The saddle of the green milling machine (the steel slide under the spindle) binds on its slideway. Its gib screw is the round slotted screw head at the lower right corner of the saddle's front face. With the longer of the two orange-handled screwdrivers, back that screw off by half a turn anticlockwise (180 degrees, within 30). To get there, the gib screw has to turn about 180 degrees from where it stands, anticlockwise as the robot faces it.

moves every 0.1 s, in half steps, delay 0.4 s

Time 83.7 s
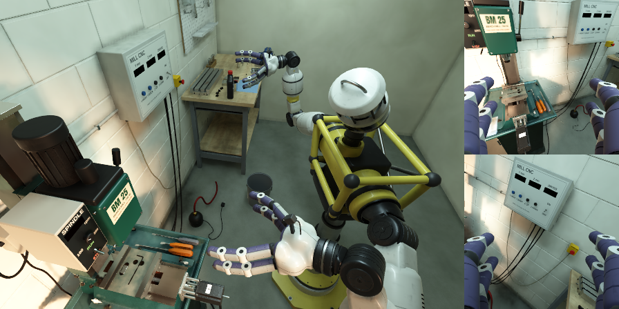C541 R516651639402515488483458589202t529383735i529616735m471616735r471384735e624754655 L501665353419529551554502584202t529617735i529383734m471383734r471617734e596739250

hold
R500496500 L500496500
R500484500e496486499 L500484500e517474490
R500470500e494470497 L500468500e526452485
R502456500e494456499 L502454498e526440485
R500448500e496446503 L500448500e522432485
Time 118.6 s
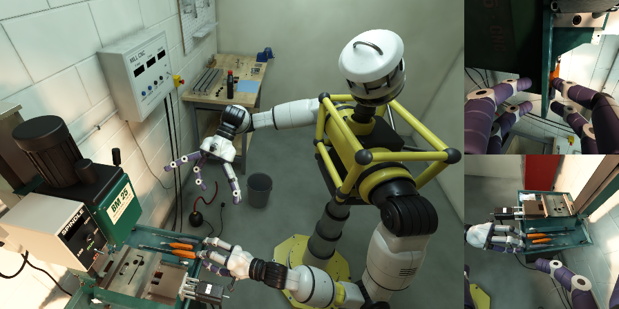C541 R464697422459570442410479539202t529342708i529664706m471497723r471336706e518707564 L465769388413525542475403506042t530534735i529466734m471467735r471533735e647795347

hold
Rt500519514i500455525m500540515r500545525 L502500498t500506500i500494500m500493500r500507500
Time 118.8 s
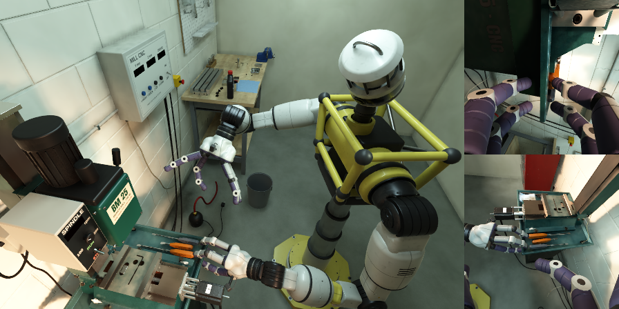C541 R464697422459570442410479539202t529342708i529664706m471497723r471336706e518707564 L463769388413525542475403506042t530534735i529466734m471467735r471533735e644795348

Rt500542527i500453529m500609515r500547529 L521498495t500518500i500482500m500481500r500519500
Rm500608511 L544494490t500529500i500471500m500470500r500530500
Ri500485508m500580496r500515508 L567492485t500535500i500464500m500464500r500536500
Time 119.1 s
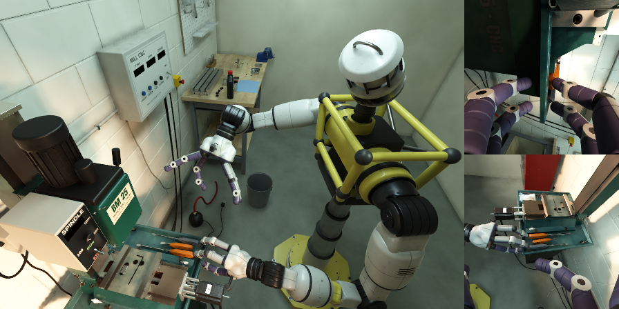C541 R464697422459570442410479539202t529342708i529664706m471497723r471336706e518707564 L463769388413525541475403506042t530534734i529466734m471467735r471533735e644795348

Rt500506503m500532492 L579488482502502502500t500537500i500462500m500462500r500538500
Rm500512496 L587486484t500534500i500461499m500461499r500539499
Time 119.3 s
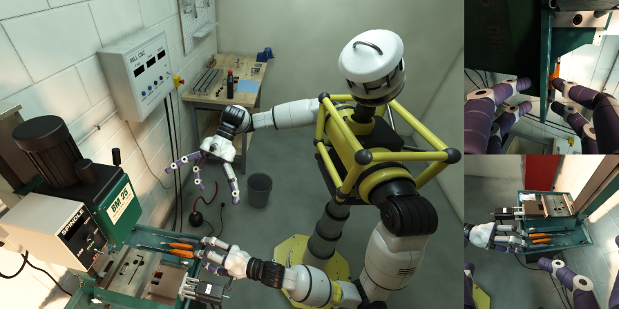C541 R464697422459570442410479539202t529351716i529643720m471515732r471357720e518707564 L463769388413525541475403506048t530537734i529463734m471464735r471536735e644795348

L586482487t500537500i500461499m500463499r500537499
L572482494t500526501i500473500m500468499r500532499
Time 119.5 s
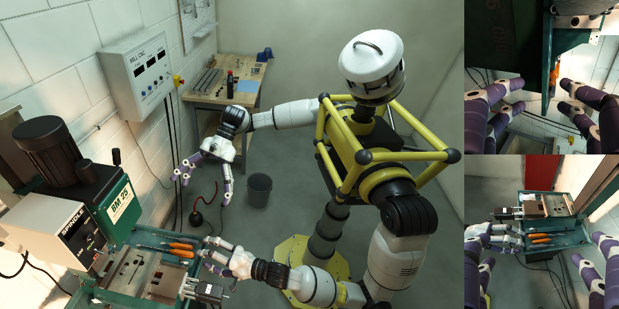C541 R464697422459570442410479539202t529381734i529619734m471597741r471381734e518707564 L469769386412526541475403506086t530557734i529445735m471445735r471555735e649795347

L555484497t500515501i500481500
L529492498t500507500i500492500m500492500r500508500
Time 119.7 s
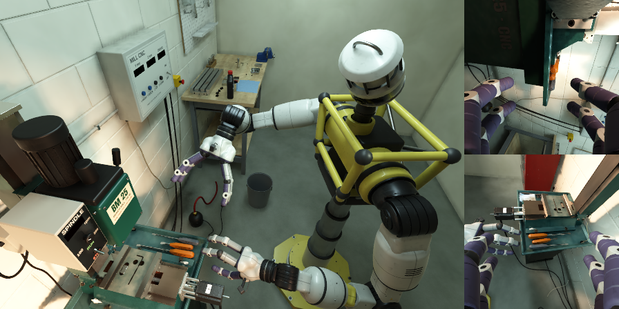C541 R464697422459570442410479539202t529383735i529617735m471614736r471383735e518707564 L478767384412525541475403505134t530581735i529421735m471421735r471579736e657794345

L510498501t500507499
hold
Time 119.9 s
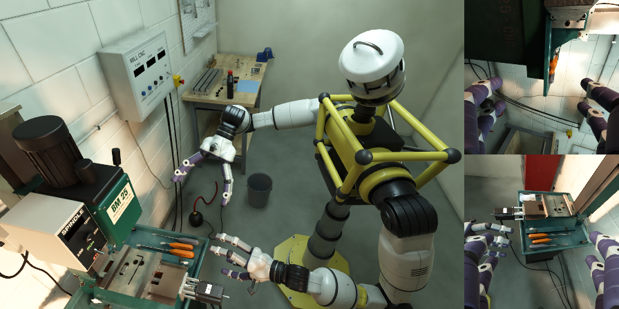C541 R464697422459570442410479539202t529383735i529617735m471617735r471383735e518707564 L487765383412525542475403505183t530604735i529396735m471397735r471603735e667792343

Lt500501499
Lt500498500
